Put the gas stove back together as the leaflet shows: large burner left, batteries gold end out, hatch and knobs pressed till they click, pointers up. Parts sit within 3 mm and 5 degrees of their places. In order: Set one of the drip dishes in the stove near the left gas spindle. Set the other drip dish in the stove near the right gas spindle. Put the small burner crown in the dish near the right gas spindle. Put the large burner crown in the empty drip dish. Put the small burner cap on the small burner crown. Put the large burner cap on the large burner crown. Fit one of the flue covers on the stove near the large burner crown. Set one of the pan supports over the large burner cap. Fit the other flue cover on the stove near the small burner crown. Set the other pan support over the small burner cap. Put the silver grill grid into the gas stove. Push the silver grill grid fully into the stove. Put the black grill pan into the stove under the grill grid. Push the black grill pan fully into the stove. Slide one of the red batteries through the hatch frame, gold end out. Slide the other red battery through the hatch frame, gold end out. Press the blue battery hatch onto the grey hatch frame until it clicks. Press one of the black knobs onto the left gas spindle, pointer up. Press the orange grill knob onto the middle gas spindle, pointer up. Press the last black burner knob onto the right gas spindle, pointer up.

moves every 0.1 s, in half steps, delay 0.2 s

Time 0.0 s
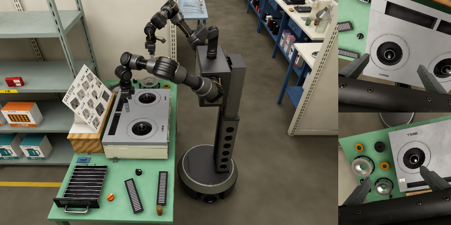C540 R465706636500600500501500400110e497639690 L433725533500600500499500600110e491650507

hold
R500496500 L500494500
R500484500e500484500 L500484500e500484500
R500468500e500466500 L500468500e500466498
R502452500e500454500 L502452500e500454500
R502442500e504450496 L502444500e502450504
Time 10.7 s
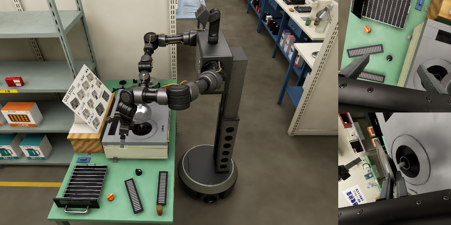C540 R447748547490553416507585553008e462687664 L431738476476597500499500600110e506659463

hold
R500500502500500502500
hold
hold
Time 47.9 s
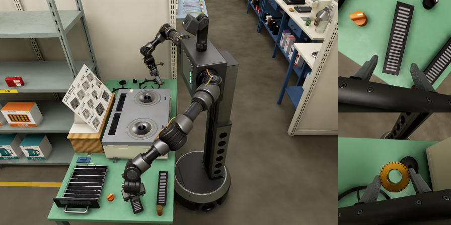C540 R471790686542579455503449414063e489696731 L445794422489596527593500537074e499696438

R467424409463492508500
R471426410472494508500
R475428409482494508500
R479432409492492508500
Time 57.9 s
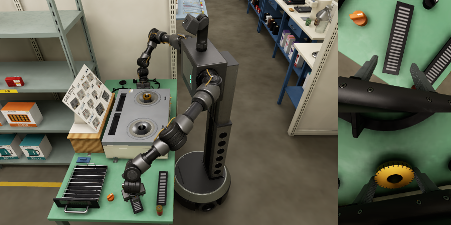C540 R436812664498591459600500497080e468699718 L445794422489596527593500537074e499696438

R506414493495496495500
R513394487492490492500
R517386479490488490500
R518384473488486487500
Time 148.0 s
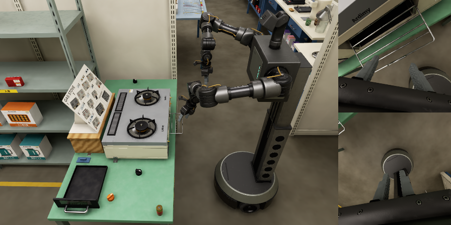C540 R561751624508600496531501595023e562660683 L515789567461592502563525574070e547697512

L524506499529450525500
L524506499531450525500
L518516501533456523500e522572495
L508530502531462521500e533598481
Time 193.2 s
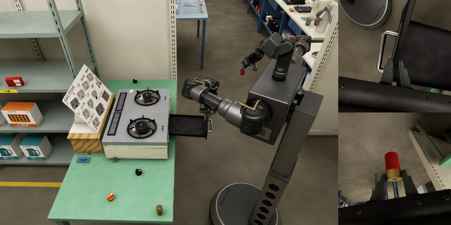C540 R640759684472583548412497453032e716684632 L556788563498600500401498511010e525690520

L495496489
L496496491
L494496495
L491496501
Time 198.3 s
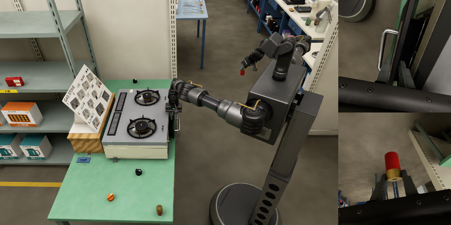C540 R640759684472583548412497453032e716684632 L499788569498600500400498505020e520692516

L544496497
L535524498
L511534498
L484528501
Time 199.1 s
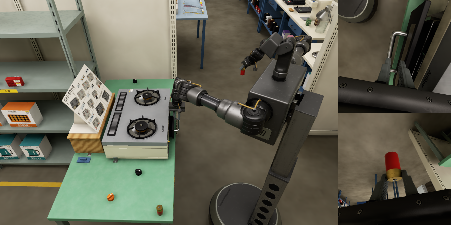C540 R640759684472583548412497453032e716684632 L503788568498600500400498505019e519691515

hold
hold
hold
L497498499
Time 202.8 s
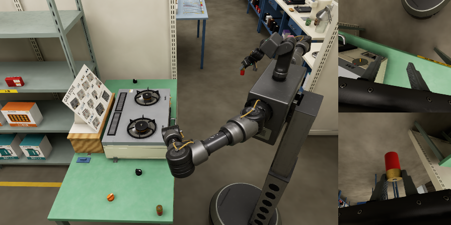C540 R640759684472583548412497453032e716684632 L502777477504593536501536407058e508690395

L471518394511446473500
L471520394512446472500
L469520395511446470500
L468520393513446469500
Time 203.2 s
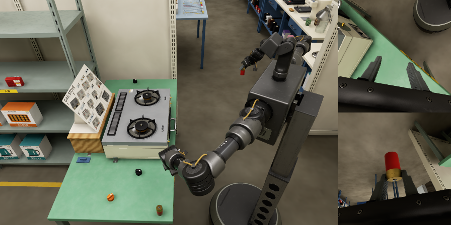C540 R640759684472583548412497453032e716684632 L496780455505589546543540419058e523689378

L468520396513448469500
L467524394512450468500
L465524396513450467500
L462526395512450465500
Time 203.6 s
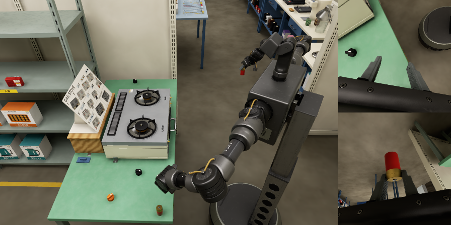C540 R640759684472583548412497453032e716684632 L490784434504583555577533446058e532687371

L460526399512452465500
L458526410513456467500
L461524422511462470500
L477516453506478481500
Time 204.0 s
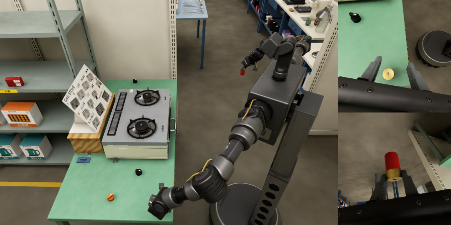C540 R640759684472583548412497453032e716684632 L484789415503578563595517474058e530689372

L493506483
L500500500500498500500
hold
hold
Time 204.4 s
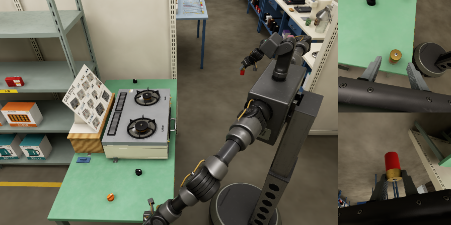C540 R640759684472583548412497453032e716684632 L477793402503573569600500496058e526694376

L500516514
L500532529
L503540537
L502536535
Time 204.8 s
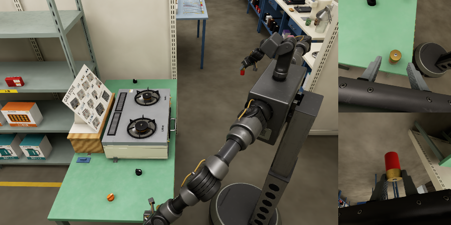C540 R640759684472583548412497453032e716684632 L478793403502573568600501496058e526694376

L503530529
L500522522
L501514512
hold
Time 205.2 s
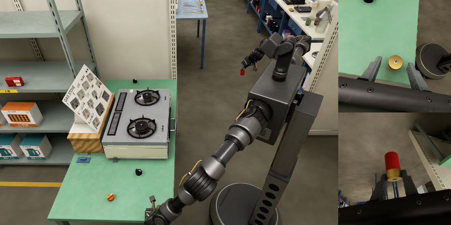C540 R640759684472583548412497453032e716684632 L478801410502573568600501496058e523699379

hold
hold
L500498500500500500460
L500498500500500500460
L500500500500500500460
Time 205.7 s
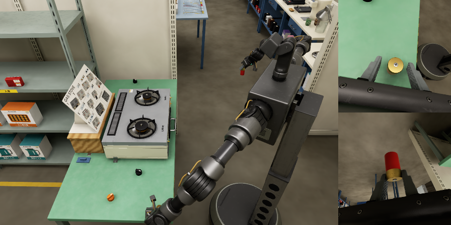C540 R640759684472583548412497453032e716684632 L478803411502573568600501496058e523700380

L500500500500500500460
L500500500500500500468
hold
L501488504499502503500
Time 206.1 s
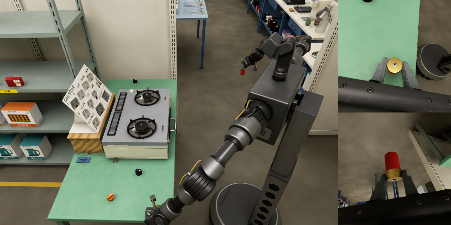C540 R640759684472583548412497453032e716684632 L478802411502573568600501496033e523700380

L505464514502504506500
L514456539504510519500
L531470573507518539500
L545488598511524551500
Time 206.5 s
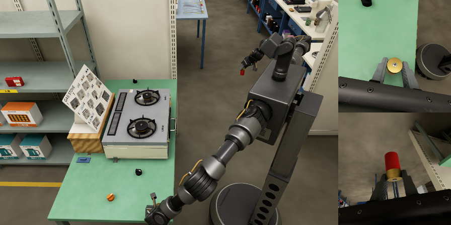C540 R640759684472583548412497453032e716684632 L478800412501573568600503495032e524697378

L551496606508524555500
L549500604507522556500
L551500603504520555500
L554502604502516557500
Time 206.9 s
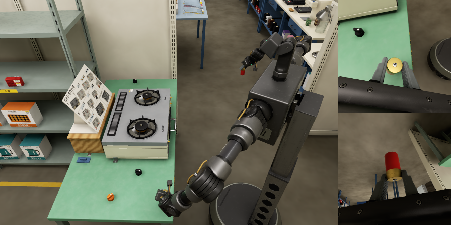C540 R640759684472583548412497453032e716684632 L486796430489568573592534482032e529692374

L553502602501514555500
L552504605498512554500e470556538
L548504605495508552500e467568547
L543504606493504551500e467584559
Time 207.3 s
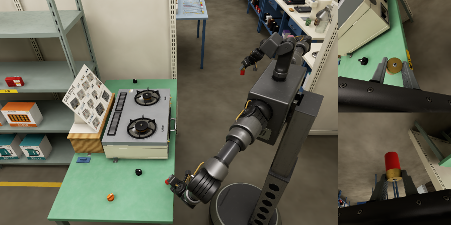C540 R640759684472583548412497453032e716684632 L498797454471558576565570472032e527697376

L543506606491502550500e474602569
L539506607488500550500
L535506607487498548500
L527508607486494546500
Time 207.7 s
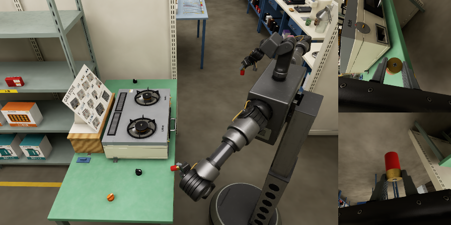C540 R640759684472583548412497453032e716684632 L505797473456550575539585466032e520713387

L520510610484492545500e545640590
L507512606482492541500e564630580
L496510593483492536500e569608569
L490506563486492526500e552570552
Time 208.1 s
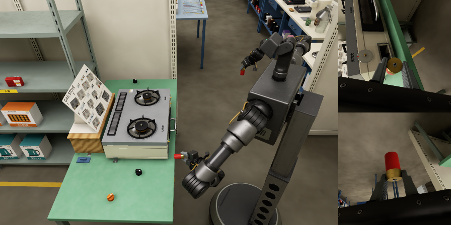C540 R640759684472583548412497453032e716684632 L512800498437539567509589456032e523740405

L493504529
L495500506
hold
L497498499501500502500
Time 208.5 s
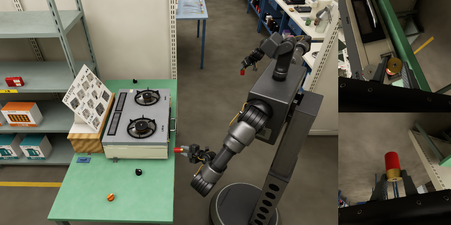C540 R640759684472583548412497453032e716684632 L511801509429535561499586449032e534756416

hold
L498500501501502504505
L484504499501512512500e495490486
L470508499500520522500e492482474
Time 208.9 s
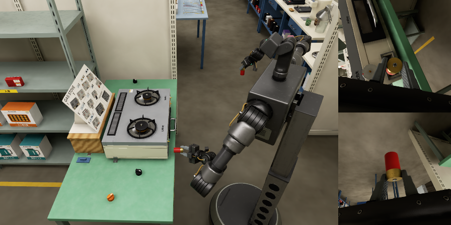C540 R640759684472583548412497453032e716684632 L510801509429534561498587450032e534756416

L462510497501526526500e487480477
L463510496501524526500
L476506497501516516500
L490502500500506507500
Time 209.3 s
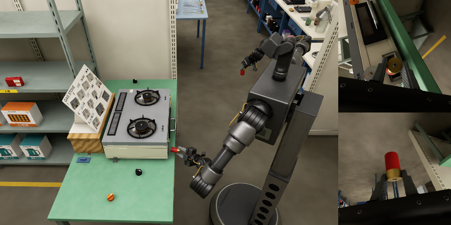C540 R640759684472583548412497453032e716684632 L504803509434523571478585452033e532753413

hold
hold
hold
hold
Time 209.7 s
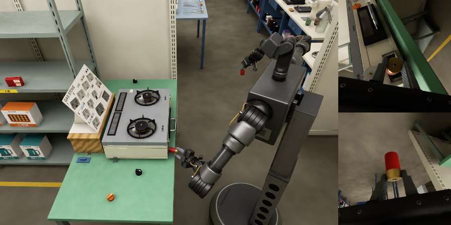C540 R640759684472583548412497453032e716684632 L502804509436520574472584453033e531752412

hold
L501500497
hold
hold
hold
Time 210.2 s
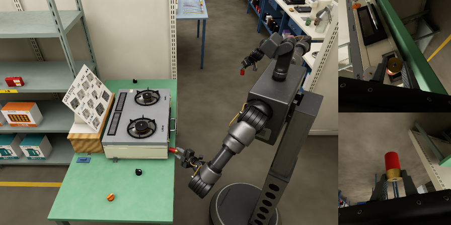C540 R640759684472583548412497453032e716684632 L502804509436520574472584453033e531752412

L497500499
L493500497
L491502497
L491502497
L492504496
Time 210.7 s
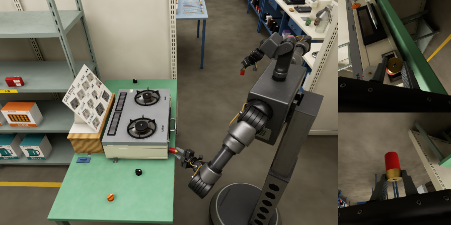C540 R640759684472583548412497453032e716684632 L502804508436520574472584453033e531751412

L493506493
L494506492
L496506491
L495504493501498497500
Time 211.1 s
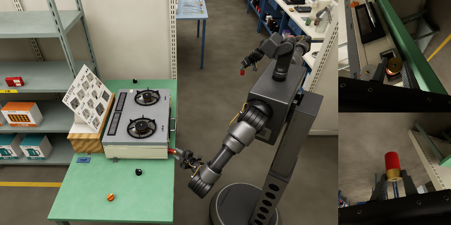C540 R640759684472583548412497453032e716684632 L500805507436520574472584453033e530751412

L493500497501494494500
L491498501499490491500
L492498503499488488500
L492496503499488488500
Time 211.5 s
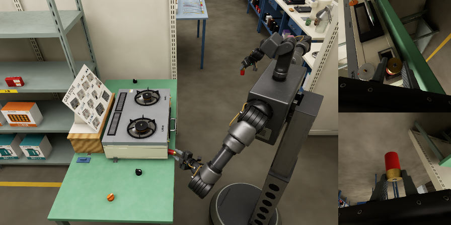C540 R640759684472583548412497453032e716684632 L499805507436521574474584453033e531751412

L493496505499488488500
L491496504499490488500
L492496506499490488500
L493494505500490490500
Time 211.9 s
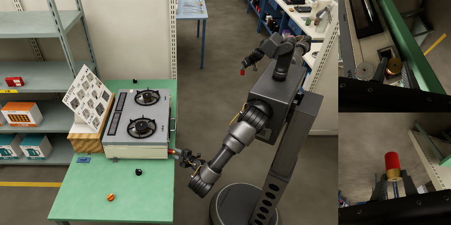C540 R640759684472583548412497453032e716684632 L498804508432526568484586451033e530751412

L493494505500490490500
L491494504500492493500
L488496503501496497500
L488498501
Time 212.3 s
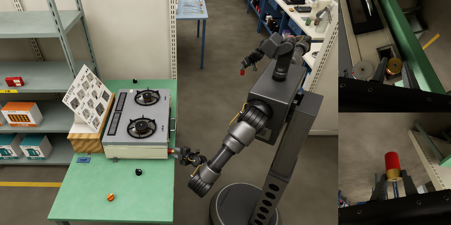C540 R640759684472583548412497453032e716684632 L496804508429532563495586450033e530751413

L488498501
L488498501
L487498502
L487498499
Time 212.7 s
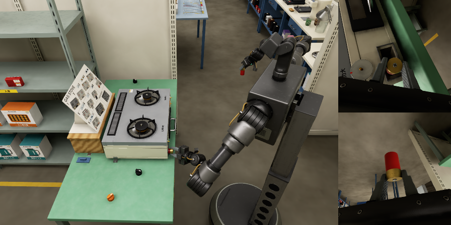C540 R640759684472583548412497453032e716684632 L494803509428533562497586450033e529751414

L492500498
L497500499
hold
hold
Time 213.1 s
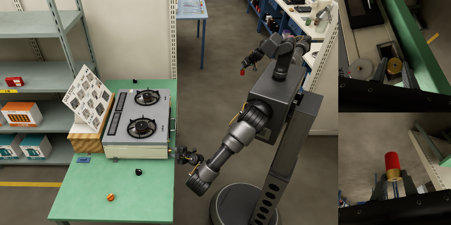C540 R640759684472583548412497453032e716684632 L492803509428533562497586450033e528750414

L500498500500500500516
hold
hold
hold
L502500499
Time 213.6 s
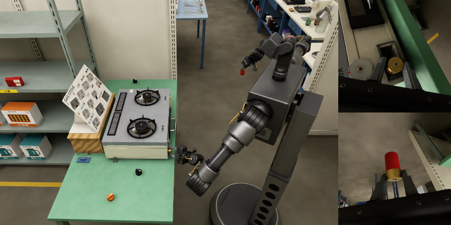C540 R640759684472583548412497453032e716684632 L491803509429533562497586450045e528750414

L518502498
L537502497e511510502
L539502497
L526500499
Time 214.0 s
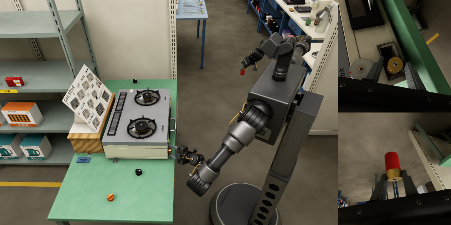C540 R640759684472583548412497453032e716684632 L494803509429533562497586450049e528750414

L512500499
L504500499
hold
L500500500500500500460
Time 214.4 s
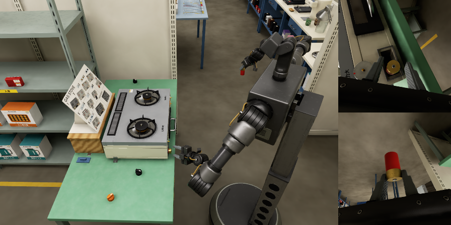C540 R640759684472583548412497453032e716684632 L498803509428533562497586450049e530752414

L500500500500500500460
L500500500500500500460
L500500500500500500464
hold
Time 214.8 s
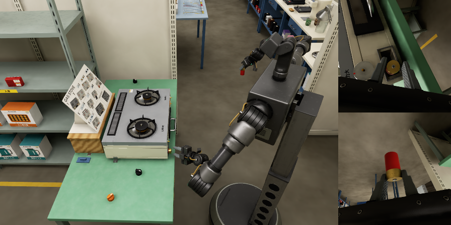C540 R640759684472583548412497453032e716684632 L498803509428533562497586450029e530752414

hold
hold
hold
L499500498
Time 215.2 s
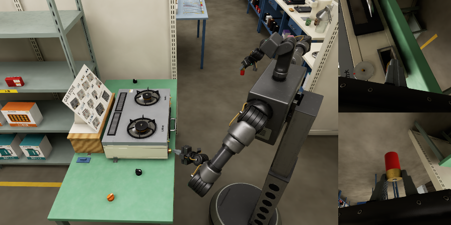C540 R640759684472583548412497453032e716684632 L498803509428533562497586450000e530752414

L490500500
L478500500
L468500500
L464500500
L466498499
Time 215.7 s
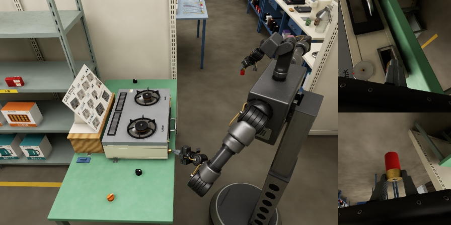C540 R640759684472583548412497453032e716684632 L496803509428533562497586450000e530752414

L474500501
L484500501
hold
hold
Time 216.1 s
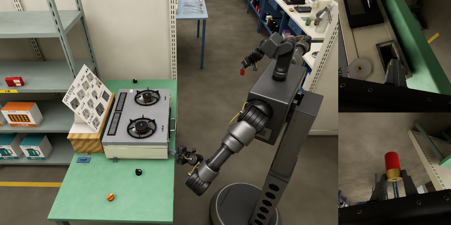C540 R640759684472583548412497453032e716684632 L490803509428533562497586450000e527749414

L494500499
hold
R487502485501492497500 L502498499
R462512451500470493500 L518494498
